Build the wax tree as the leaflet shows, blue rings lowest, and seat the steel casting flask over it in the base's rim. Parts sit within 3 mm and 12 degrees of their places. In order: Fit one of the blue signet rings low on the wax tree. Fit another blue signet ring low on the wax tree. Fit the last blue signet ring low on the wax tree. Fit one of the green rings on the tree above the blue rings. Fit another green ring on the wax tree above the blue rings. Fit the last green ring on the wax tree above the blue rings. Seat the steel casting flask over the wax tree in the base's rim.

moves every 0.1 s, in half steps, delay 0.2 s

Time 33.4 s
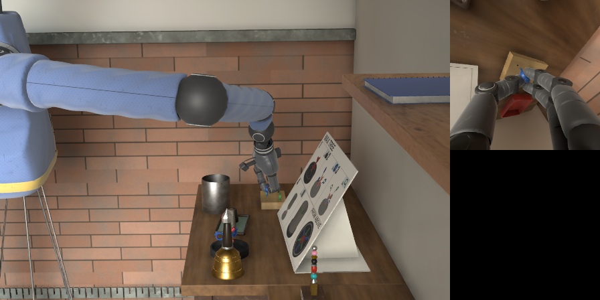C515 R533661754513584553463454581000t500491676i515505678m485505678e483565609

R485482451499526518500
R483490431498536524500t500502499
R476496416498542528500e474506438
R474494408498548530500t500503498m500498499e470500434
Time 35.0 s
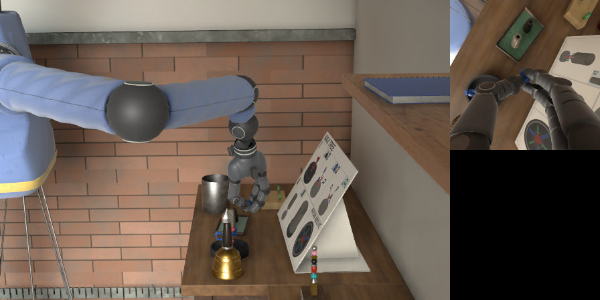C515 R514653682507594535591480537000t500492676i515505678m485504677e456561561

R474492408493554520500
R476494416493550520500
R481494433495540516500
R485498449495530510500
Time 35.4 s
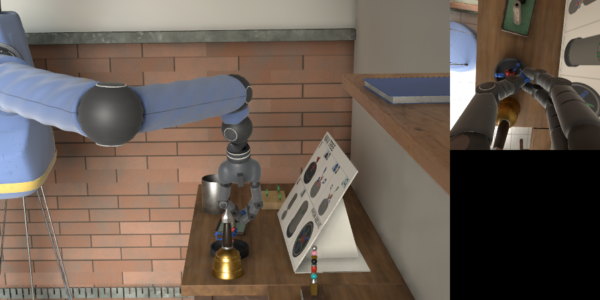C515 R508652662505596528600496498000t500492675i515505678m485504677e445560550

R490510469496518506500t500504498m500497499e485498487
R495520486498510504500t500502499i500497499m500499499
R498516498t500501500m500499500
R498510500
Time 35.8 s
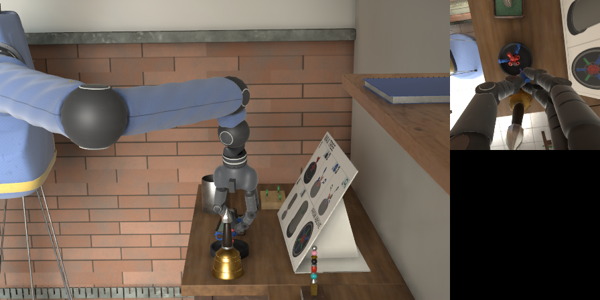C515 R506654652503597525598502478000t500492676i515504678m485504677e438560545

Ri500498499
R496500502
Rt500503499
hold
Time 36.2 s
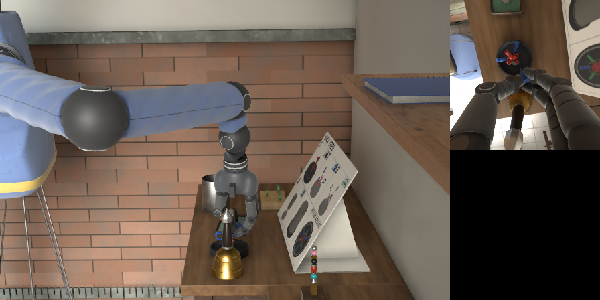C515 R506656651503597525597503477000t500491676i515505678m485505678e438561545

Ri500497499
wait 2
R498506506502498502500
R497514508504496504500
R497522510504496504500
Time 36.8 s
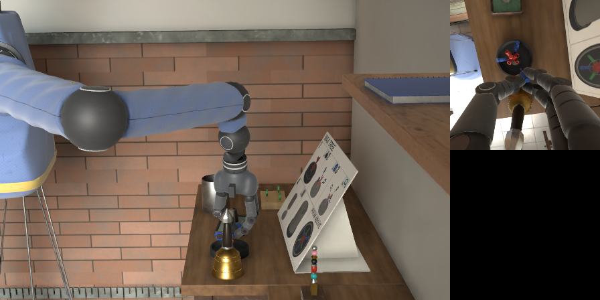C515 R506657651503597525597503477000t500491676i515505678m485505678e438561545

R495522512504496504500
R495520512504496504500
R493518512504496502500
R491514511
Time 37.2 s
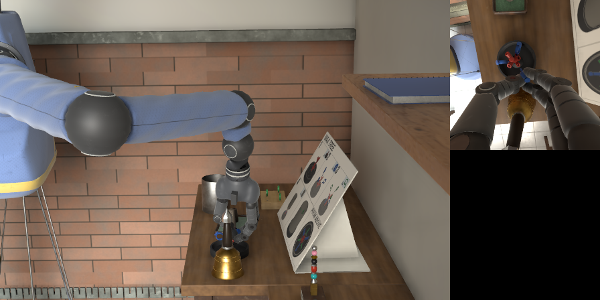C515 R505662653499596528598507481000t500491676i515505678m485505678e440563546

R493508510
R493504510
R493504510
R493504510
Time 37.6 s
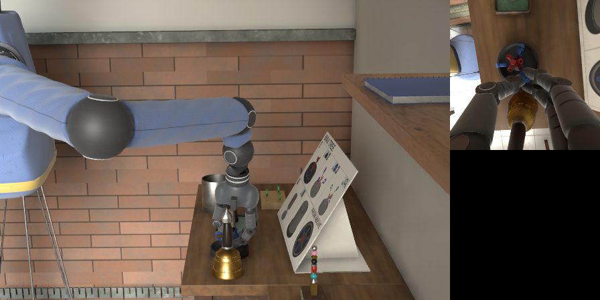C515 R504665655497596529598508482000t500491676i515505678m485505678e440565547

R495504508
hold
hold
hold
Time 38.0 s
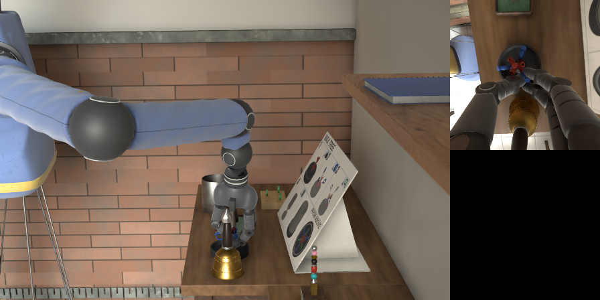C515 R503666657498596529598508482000t500491676i515505678m485505678e441566547

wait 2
Rt500501500i500500499m500501500
Rt500499500i500502500m500502500
Rt500491500i500510500m500510500
Rt500490500i500512500m500512500
Rt500492500
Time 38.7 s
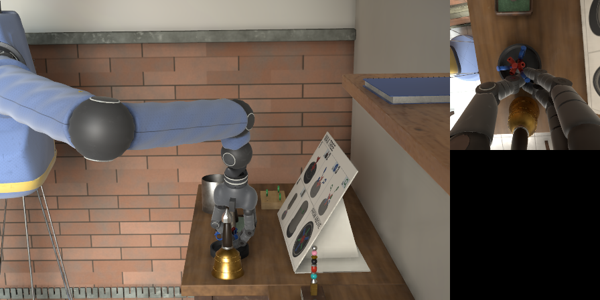C515 R503666657498596529598508482000t500491676i515506678m485506678e441566547

hold
hold
hold
hold
